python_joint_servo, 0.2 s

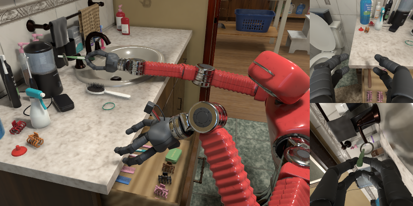R joints 126 8 -81 34 5 -20 -80, 1031 -119 941, 99 11 12, 7 39 -92, 6, tips 18 -12 147, 18 10 146, -18 5 145, -18 -4 145. L joints 118 74 -40 115 -106 88 -56, 629 420 937, 85 0 -53, 0 -100 0, 62, tips 18 39 147, 18 -39 147, -18 -39 147, -18 39 147. Torso joints 51. Camera 413 917 1392, 23 -82 -52, -96 -27 -1
right.servo_j([2.193, 0.134, -1.413, 0.591, 0.086, -0.351, -1.399])
right.gripper.move(0.006)
right.move_thumb(0.018, -0.012, 0.147)
right.move_index(0.018, 0.010, 0.146)
right.move_middle(-0.018, 0.005, 0.145)
right.move_ring(-0.018, -0.004, 0.145)
left.servo_j([2.059, 1.297, -0.702, 1.999, -1.842, 1.541, -0.979])
left.gripper.move(0.062)
left.move_thumb(0.018, 0.039, 0.147)
left.move_index(0.018, -0.039, 0.147)
left.move_middle(-0.018, -0.039, 0.147)
left.move_ring(-0.018, 0.039, 0.147)
torso.move(0.051)

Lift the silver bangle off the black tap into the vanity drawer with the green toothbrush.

right.servo_j([2.183, 0.144, -1.370, 0.637, 0.011, -0.376, -1.339])
right.gripper.move(0.000)
right.move_thumb(0.018, 0.020, 0.128)
right.move_index(0.019, -0.033, 0.113)
right.move_middle(-0.018, -0.033, 0.115)
right.move_ring(-0.018, 0.035, 0.114)
left.gripper.move(0.063)
